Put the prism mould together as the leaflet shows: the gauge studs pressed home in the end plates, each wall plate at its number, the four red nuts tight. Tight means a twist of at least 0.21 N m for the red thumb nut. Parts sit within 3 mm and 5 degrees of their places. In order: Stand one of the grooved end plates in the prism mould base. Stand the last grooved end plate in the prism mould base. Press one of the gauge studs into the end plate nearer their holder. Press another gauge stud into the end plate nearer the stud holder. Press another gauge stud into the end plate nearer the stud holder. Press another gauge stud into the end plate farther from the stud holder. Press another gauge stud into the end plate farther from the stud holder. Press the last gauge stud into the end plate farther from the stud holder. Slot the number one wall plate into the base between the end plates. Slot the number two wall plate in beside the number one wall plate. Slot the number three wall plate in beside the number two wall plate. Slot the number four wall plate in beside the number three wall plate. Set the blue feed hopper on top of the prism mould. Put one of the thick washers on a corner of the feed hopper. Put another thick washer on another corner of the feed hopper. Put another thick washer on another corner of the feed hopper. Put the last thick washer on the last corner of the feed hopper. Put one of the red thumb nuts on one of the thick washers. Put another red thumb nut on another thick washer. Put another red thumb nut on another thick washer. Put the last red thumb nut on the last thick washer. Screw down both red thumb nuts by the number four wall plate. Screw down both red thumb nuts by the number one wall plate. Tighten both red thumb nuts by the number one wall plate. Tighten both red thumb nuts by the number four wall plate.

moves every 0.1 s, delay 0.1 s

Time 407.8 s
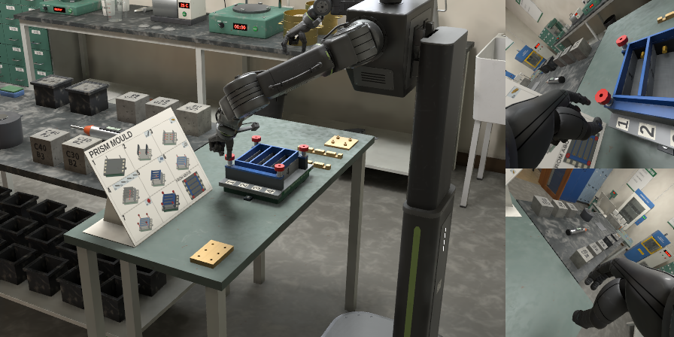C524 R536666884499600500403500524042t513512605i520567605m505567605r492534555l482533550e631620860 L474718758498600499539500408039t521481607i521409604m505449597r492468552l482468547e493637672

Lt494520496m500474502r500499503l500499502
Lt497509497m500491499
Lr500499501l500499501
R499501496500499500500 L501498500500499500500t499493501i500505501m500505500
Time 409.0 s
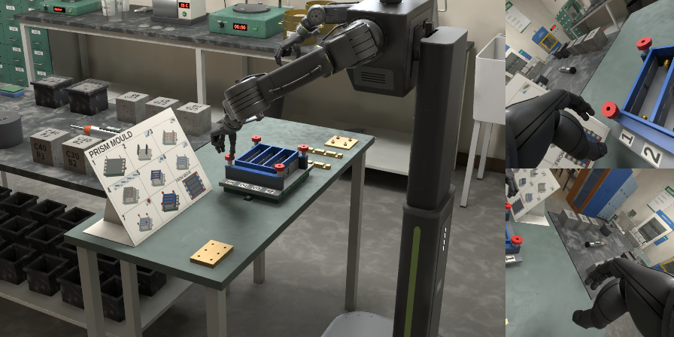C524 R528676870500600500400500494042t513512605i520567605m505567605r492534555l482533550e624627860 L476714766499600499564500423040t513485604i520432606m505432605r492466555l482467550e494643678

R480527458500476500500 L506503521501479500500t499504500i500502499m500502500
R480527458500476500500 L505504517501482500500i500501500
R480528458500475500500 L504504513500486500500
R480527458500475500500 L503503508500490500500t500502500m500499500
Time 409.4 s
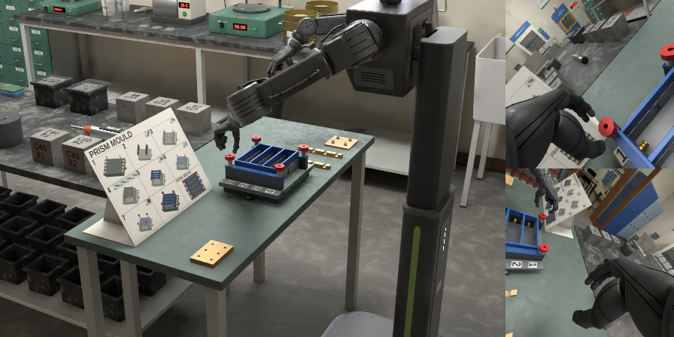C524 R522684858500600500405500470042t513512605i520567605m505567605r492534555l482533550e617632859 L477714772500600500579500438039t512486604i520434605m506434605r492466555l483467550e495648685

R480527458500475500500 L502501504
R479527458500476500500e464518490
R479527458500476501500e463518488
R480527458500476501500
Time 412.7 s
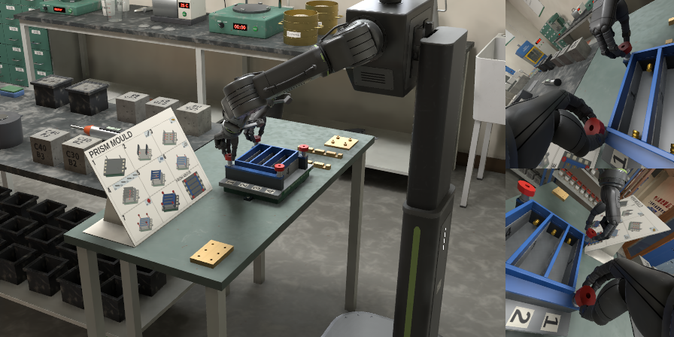C524 R500722814501600501416502446021t506523604i521556605m506558605r492534552l483533547e588657842 L478722774500600499530499405022t516477604i519443605m505443604r492466551l483467546e490639689

R500498500499536502500i497484494r500500498l500500498 L499498499501534500500r500500498l500500498
R500498500500531502500t514534484r500500498 L499498500501528501500
R500498500500528501500t515534483r500500498l500501498 L500498500501527501500t497467485r499499498e507522497
R500498499500528501500 L501498499501528500500
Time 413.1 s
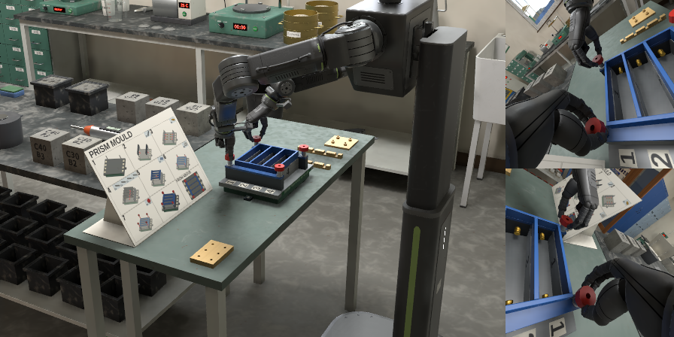C524 R500722814500600500402500481020t505524603i522556605m507558605r492533550l482533545e593662839 L477722775500600499494499400021t520478604i518444605m505445605r492466549l482467545e488633694

R500498499500537500500t517533483i495484494m497482492r500501498l500501498 L501499499500537500500t492467484l500499499
R500498500500551500500t519534483 L501499499500551500500
R500498501500550501500 L502498499501549500500t490467485r500499499
R500498501501535501500t521534483r499501499l500501499 L502498499502534499500
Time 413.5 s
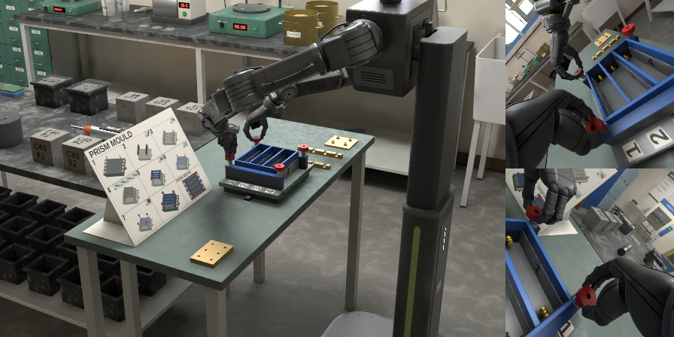C524 R500722814500600499404501528020t504524603i521556605m506558605r492534548l482534543e594670831 L477722775499600499449499414021t522477604i518443605m505445605r491465548l482466544e492643697

Lt487468484r500499499l500499499
Rt522535482r500501499
hold
hold
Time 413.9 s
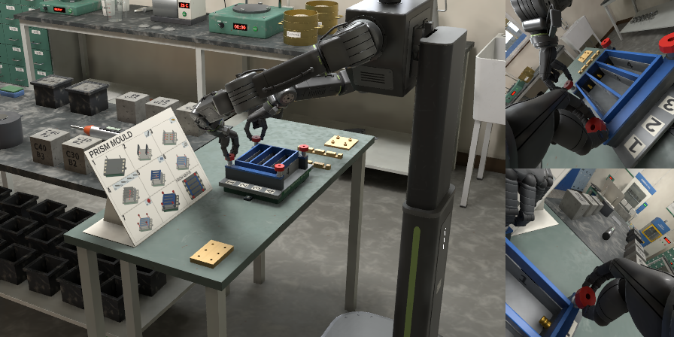C524 R499722814500600500409500541020t504524603i521556604m506557605r492535547l482535543e594672828 L477722775500600501439501421020t522477604i518443605m505445605r491465547l482465543e493644700

Rt516526490i497488496m499487495r500501500 Lt493475490i500516495m500511495
R501497500t506508499i499496499m500496499r499500500 Lt496493499i500505499m500503499
Rt500499500i500501500m500501500 Lt500501500i500499500m500499500
R501498500500498500500t501499500i500502500m500501500r500499500 L501498499499498500500t499502500i500499500m500498500
R501498500500480500500t501499500i500502500m500502500 L501498498499481500500t498502500i500499500m500498500
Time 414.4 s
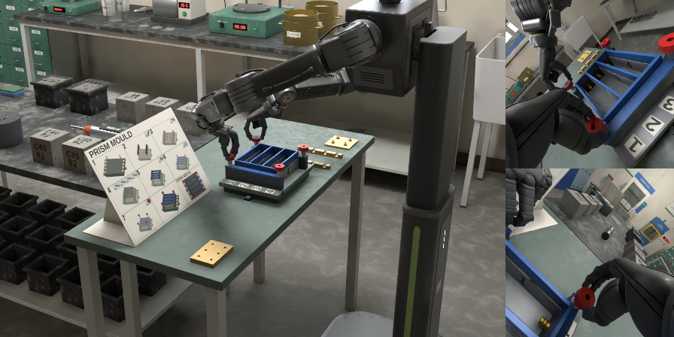C524 R499721814500600500409499541024t502521603i521557605m506559605r491535547l482535543e593672828 L477722775500600500438500421024t524479604i518441606m504444605r491465547l482465543e493644700

R501499499500462500500t501498500i500502500m500503500 L501498498499463501500t498502500i500498500m500498500
R501499500500455500500t503493500i500506500m500506500r500500501l500500501 L501498499500455500500t497507500i500494500m501494500r500500501l500500501
R501499500500457500500t507489500i499508500m500507500r500501504l500499503 L501499499501457500500t495508501i501491500m501491500r500500503l500501503e491479482
R501499501500461500500t507493501i499506500m500505500r500500504l501497504 L501499500502461500500t493506501m501492500r500501503
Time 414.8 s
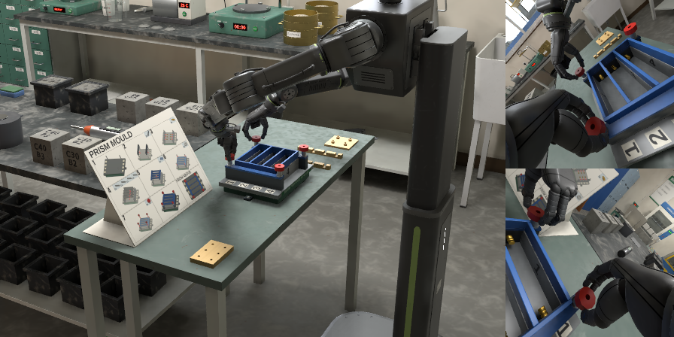C524 R499721813500600501400500499036t506515603i521563605m506564605r492535548l481535544e594665836 L477721774499600498477498403036t520484604i518435606m505437605r492465548l482466544e491640692

R501499501499463500500t506497501i499502500m500501500r500499503l500499503 L503499500502464500500t494503500i501498499m500496500r500501505l501501504e493480496
R501498501499464500500t503501501r500498503 L504498500502464499500t496501500i501502500m501500500r500501504l500500503
R501498500499463500500t502501500r500498503l500500501 L505498500502464499500t497500500m500501500r500501504
R501498499499461500500l500500501 L503498500501461500500r500500502l500500501
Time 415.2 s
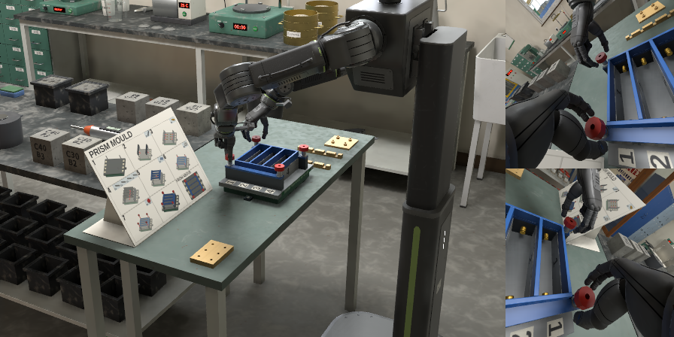C524 R499721814500600501409501458040t512513604i520565605m506566605r492533553l481534547e590658841 L478722774501600499518499402041t514487604i520433606m506434605r492466554l482466548e490637689

R501499499500454500500r500500502l500500501 L500498500501454501500r500500502l500500501
R500498500499450500500t501503500i500498500m500498500r500501502l501500503 L498498500501448501500t500497500i500503500m500503500l501501502
R500499500499460501500t501505500i500496500m500495500 L497499500501459502500t500495500i500506500m500505500
L498500500501476502500m500505500
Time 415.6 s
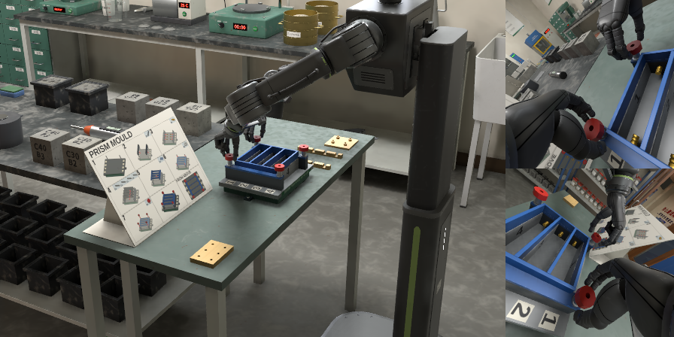C524 R499721814500600501441501419036t513515604i520563605m506564605r492534555l482533550e582655839 L478721775501600500564499423036t513485605i520437606m505437605r492466556l482467550e496650686

Rt500504500i500496500m500495500 Lt500496500i500506500m500505500
Rt500503500i500497500m500495500 L501500499500497501500t500496500i500506500m500505500
R502499499t500503500i500497500m500495500 Lt500501500i500506500m500505500
R502499499500503500500t500503500i500496500m500501500 L501500499500503500500i500502500m500505500e497496502
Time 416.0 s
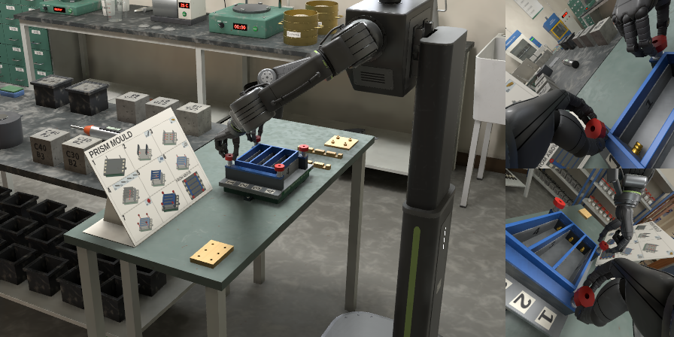C524 R499721814499600500448500415028t513519604i520560605m506559605r492534556l482533550e580655839 L477721775500600500570500429027t513482605i520442606m505442605r492466556l482467550e497651686

R502500500500519499500t500499501 L502500499499519500500t500493499i500506499m500503499e491485500
R502500500500537499500t500507499i499498500m499495499 L503500499499537500500t502477494i499512496m500509496r500500498l500500498
R502500500500545500500t502521494i499492498m499488496r500500498l500500498 L503500499500545499500t503465486i498519493m499515493
R502499499500544501500t504533486i498484495m499482493 L502499499501544499500t503465484i497521492m499517492r500500497l501500498
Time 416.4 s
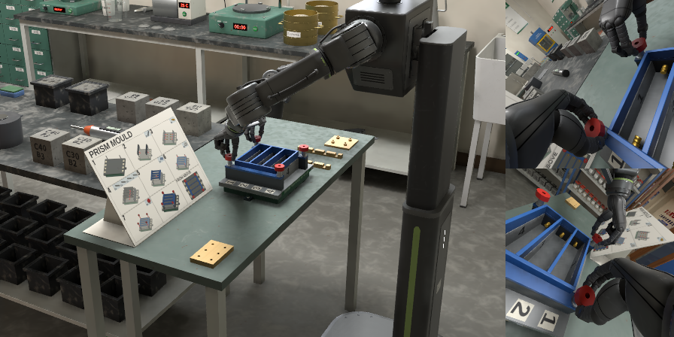C524 R500722814501600501424502435024t511522604i520559605m505558605r492534555l482533550e585656841 L478722774500600499545499411022t515478604i521444606m505444605r492466554l482467549e493645686

R501498498500540502500t506534484i498482494m499482492r500500497 L501498499501541499500i496522492m500519492l501500498
R501498499499537502500t509534484i497481494m499480492l500500498 L500498500500537500500t498467485i496522491m501518492r500500498e488471522
R500498499499536502500t513534484i496483494m499479491r500500498 L500498500500535501500i496523491r500500498l500500498
R501498501500535501500t516535483r500500498l501500498 L502498500500534501500t491468485m500515493r500500498l500500498
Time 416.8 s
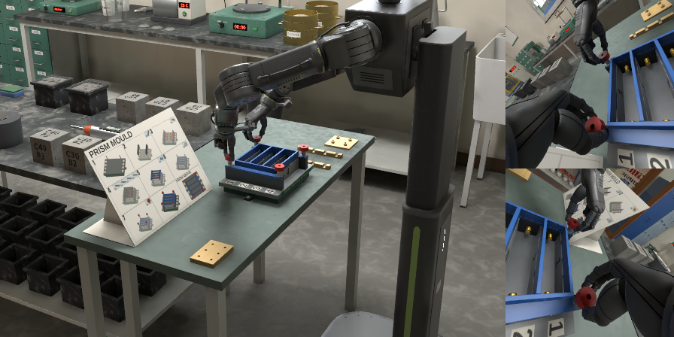C524 R500722813500600500405501468020t503523603i522554605m505557605r492534552l482533547e590658842 L477722774500600499508499400019t524477603i521443606m504447604r492466552l483467547e489636691

R500497501501532501500t519534483r500500498l501501498 L503497499501532500500
R500497502501523501500t523534484m500478490r500500498 L503497499502523499500t485469485i499525490r500500498l500499498
Rt525534483r500500498l500500498e500504496 Lt483470485i500526489r500500498
hold
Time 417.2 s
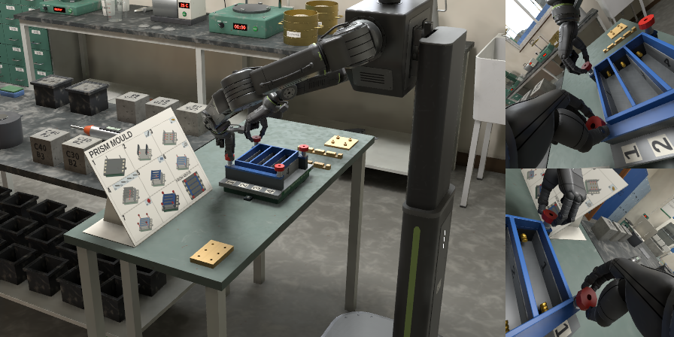C524 R499722814499600500400499500018t501525602i521555605m510556605r492534550l483534545e594664838 L477722775500600500476500403016t528474603i518442606m502450604r492467549l482466544e491640692

Rt524534482i496483493m494479489r500501498l500500498
Rt513532485i497485494m494482492 L503497499t481469484r500499499l500499499
R502498497500501499500 Lt486471486i502525490
R502497497t513526490i498488496m495486494r500500501l500500501 Lt495487496i502512497m502505497
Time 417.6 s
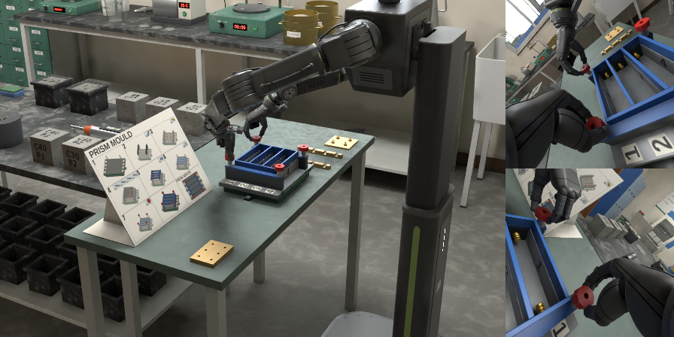C524 R499722814499600500400499501016t501526602i521555605m508555605r492534548l482534543e593663838 L477722775500600500475500403015t527474603i515443605m501450604r492466548l482466543e491641692

Rt512509498i499498499m499498498l500500502 L503496499t500501500i499500500m500499500r500501501l500501501
Rt511491502i500508501m500509500r500499505l500499505 Lt499501500i497499500
Rt511487503i500510501m499511501 L504495499t498502500i498499500m499498500
R502497496500486500500t510486502i499510501m499511501 L503492498t498501500i499498500m500498500
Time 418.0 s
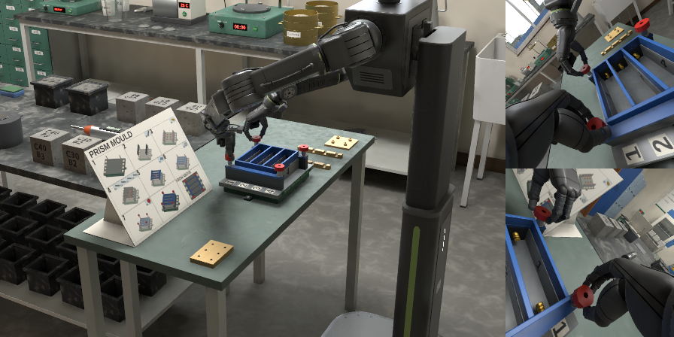C524 R499721814499600500400499502030t508519604i521562605m506561605r492533552l482533547e593663838 L477721775500600500474500403020t529477603i515441606m501447604r492467549l482466544e491640692

R502499497500467499500t506491501i499504500m500505500r500500502 L502488498t499503500i499496500m500497500
R501500499500451499500t502498500l500500501 L501484499t493510502i501490500m501489500r500500503l500500501
R501500502500443499500t500501500r500500502l500500501 L501483500t490510502i504491500m503487500
R500498503500441500500l500500502 L501486500t489508501i504495499m503490500l501501504
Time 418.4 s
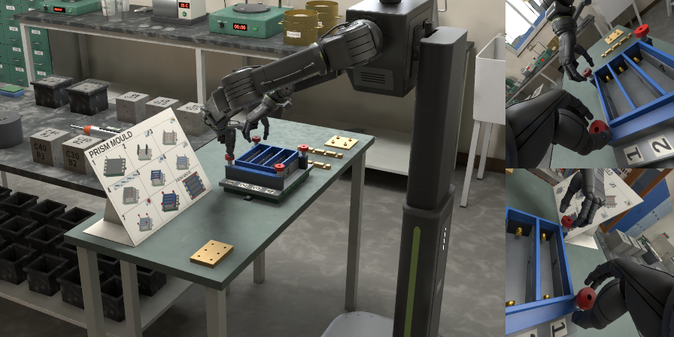C524 R500722813501600501409502458041t514512605i520566605m506566605r492533554l482533549e589656843 L478717774500600500474500403037t522484604i516432606m502437605r492467551l482466545e490638690

R499497502499440501500t499502500i500499500m500499500 Lt492504500i504501499m503497500r500500502
R499496499498453502500t499505500i500495500m500495500 Lt495502500l500500502
R499497497497471502500t500505500 Lt497501500r500500502l500500502
Rt500505500i500495500m500495500 Lt498500500m501500500
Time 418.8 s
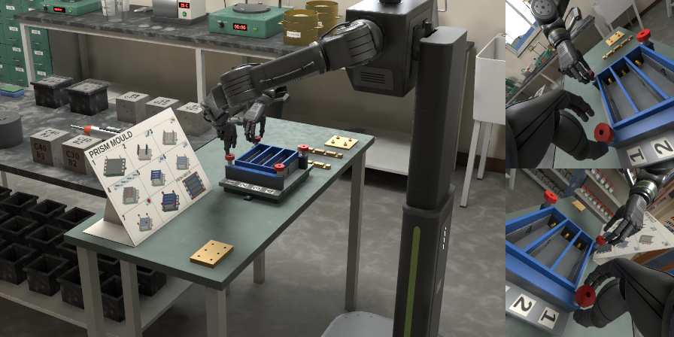C524 R499721814500600501445500416033t513516605i520562605m506562605r492533555l482533550e580653840 L477715775500600500474500403043t514488605i519433605m505433605r492467553l482467548e490637690

Rt500504500i500495500m500495500
R502499500500499500500t500504500i500495500m500495500 Lr500499501l500500501
Rt500505500i500494500m500495500
R502500500501514499500t501509498i499495499m500496499l500500499
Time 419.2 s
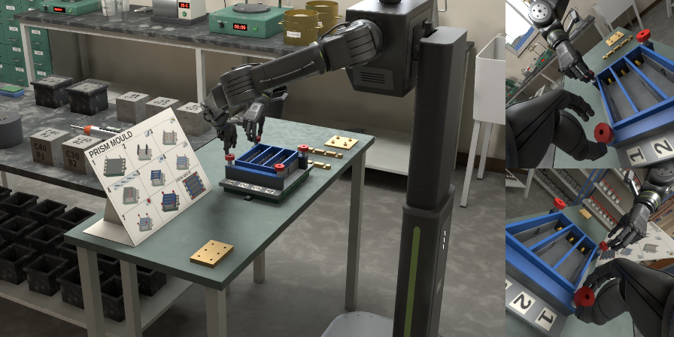C524 R499721814499600500448500414026t513519605i520558606m506559606r492533555l482533550e579654840 L478715774500600500474500403042t513488605i519433605m505433605r492466555l482467550e490637690

R502500500501533499500t502523492i498488496m499490495r499500498l500500498
R502500501501549500500t504535484i498482493m499484492
R502499499500557501500t506535484i498481493m499483492r500500497l501500498
R501499498499559502500t509534484i497480493m499481492l501501498
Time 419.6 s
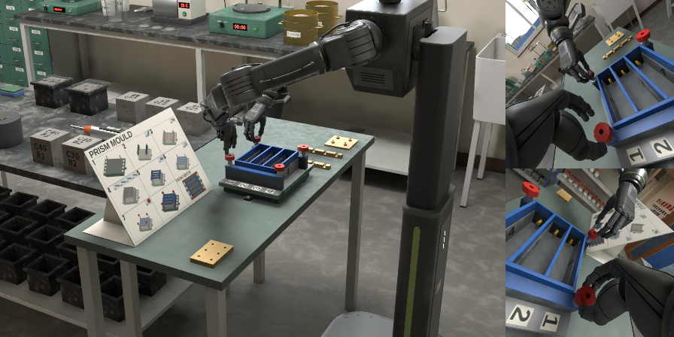C524 R500722814502600502416502446020t506524603i522556605m506558604r491533553l482533548e586654843 L478715774500600500474500403042t513488605i519433605m505433605r492466555l482467550e490637690

R500498499499560502500t513533485r500500498
R499498501499548503500t518533485r500500498l500500498
R500497503500531503500t523533484m499479491r500500498l500500498
Rt527533484i495487495r500500498
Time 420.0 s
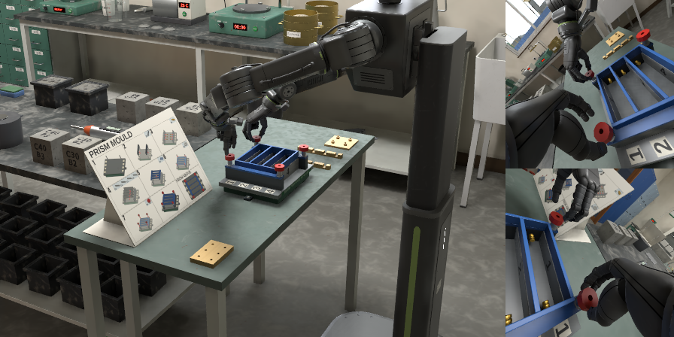C524 R500722813500600499400500497015t496526601i522551604m506558605r492533551l482534546e592661840 L477715774500600500474501403042t513488605i519433605m505433605r492466555l482467550e490637690

hold
Rt528533484i495486494m497478490r500501498l500500498
hold
Rt528533483i496484493l500501498
hold
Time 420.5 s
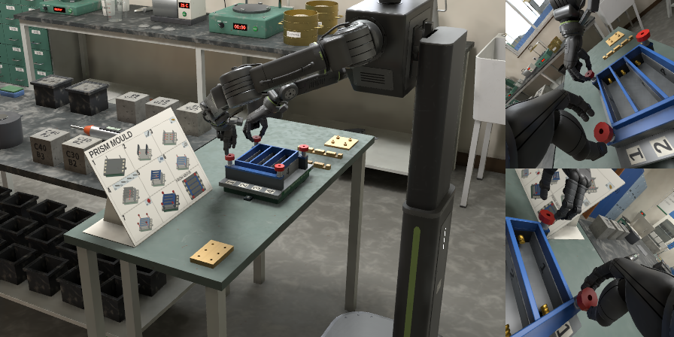C524 R499722813499600499400499500016t497526601i522552605m507558605r492534548l482534543e592661840 L477715774500600500474500403042t513488605i519433605m505433605r492466555l482467550e490637690

Ri495483492m497478489r499501499 L502498501
hold
L502498501
Ri497483492m501479490r500501499
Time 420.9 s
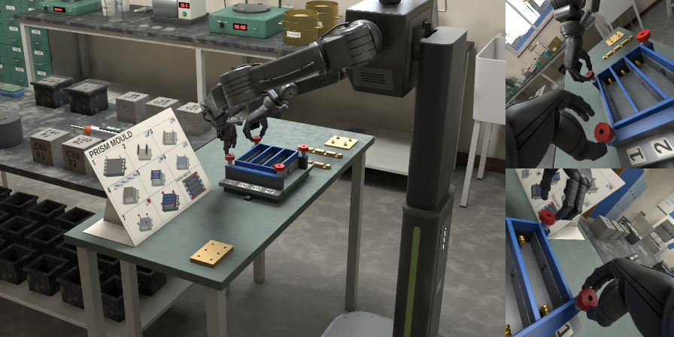C524 R499722813499600499400499500017t497525601i519553605m503558605r491535547l482535543e592661840 L477715774500600500474501403042t513488605i519433605m505433605r492466555l482467550e490637690

hold
hold
Rm498478489r500501500 L502499501
Rt517525492i498488496m497484493 L503499500
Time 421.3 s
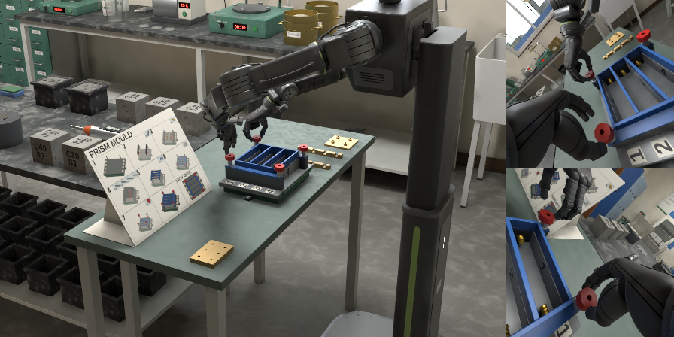C524 R499722813499600499400499500018t499525602i520554605m505557605r491536547l482535543e592661840 L477715775500600500474500403042t513488605i519433605m505433605r492466555l482467550e489637690

Rt505506499i499497499m501496499r500499500 L506499498499497501500
R501497502t500499500i499500500m506503501r500499500 L511498495499493501500
R501496502t499498500i499501500m503502500 L517497491499488501500
R501495501t500498500i499501500m501502500 L523496487500483500500
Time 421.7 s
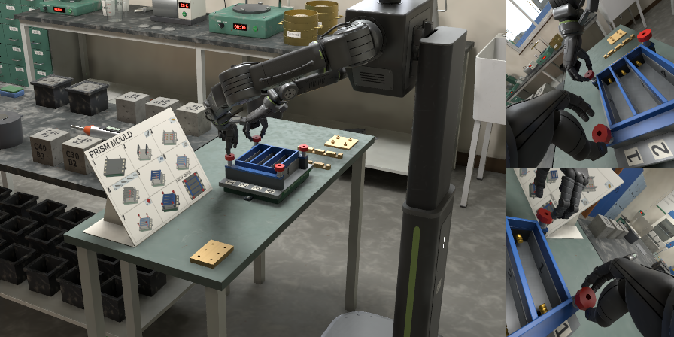C524 R499721814499600500400499502022t498523602i521557605m506559605r492535547l482535543e592661840 L480715773499600499480499402042t513488605i519433605m505433605r492466555l482467550e489634688

R502492500t500498500i499500500m501502500 L530495484500480500500
R502489500t503491501i499505500m501507500r500500501l500500501 L535495483501479499500
R502487499t508489502i499511499m501510500r500499505l500498504 L536496483501478499500
R502487499500499500500t510491502i499511499m500507500r500499504l500499503 L535497483501476499500
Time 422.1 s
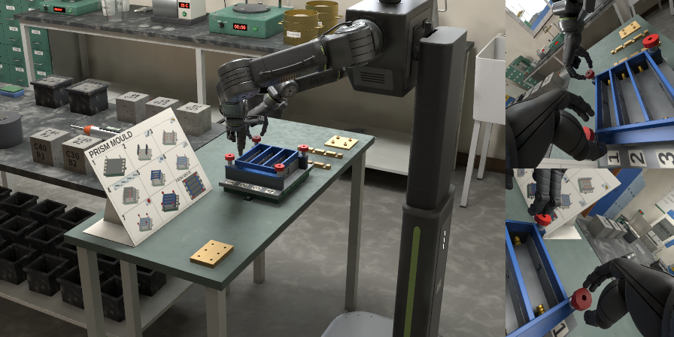C524 R500718814499600500400499502035t502516603i520563605m507565605r492535549l482534544e593661841 L490714768500600499503499400042t513488605i519433605m505433605r492466555l482467550e489632680

R504490498500496500500t509496501i500504500m499502500l501498503 L532498482501475500500
R507492496500493500500t506499500m499498500r500500502l501499504 L531498482501475500500
R512493494500487500500t504500500m499498500 L531499482501476501500
R516492491500482500500r500500502 L532499482500476501500
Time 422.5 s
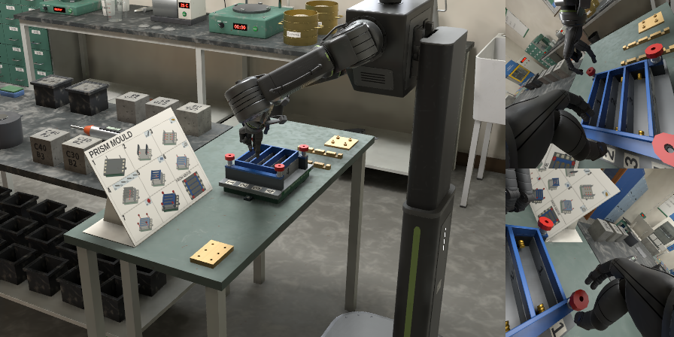C524 R501715813499600500400499495042t511512604i520567605m506567605r492534552l482532549e594659843 L501713762500600500531500405042t513488605i520433605m505433605r492466555l482467550e496642670

R520491490500478499500r500500502 L533500482500476501500e516522489
R521490488500477500500 L532501483500476500500
R522490488500476500500r500500502 L531502484500478500500
R523492487500475500500 L527503485500480500500
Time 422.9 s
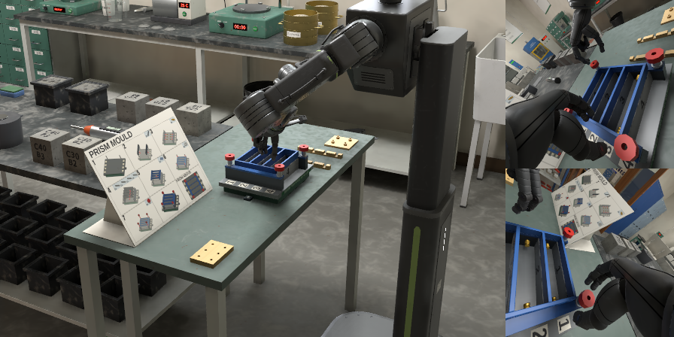C524 R508713809499600501405500470042t512512604i520567605m505567605r492534554l482532550e597654847 L511714756500600500555500417042t513488605i520433605m505433605r492466555l482467550e501650667

R523493487500475499500 L522504488500484500500
R524496487500475499500 L516504492500489500500
R524497487499475499500 L509502495500494500500
R524499487499475500500
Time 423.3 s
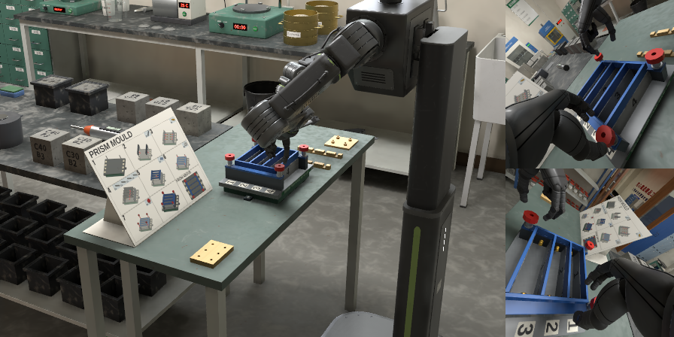C524 R515711805499600501417500444042t512512604i520567605m505567605r492534555l482532550e599649850 L517715753500600500567500426042t513488605i520433605m505433605r492466555l482467550e505655666

R525499486499475500500
R524499486500475500500
R524500486500475499500 L501500500
R524501486500475499500
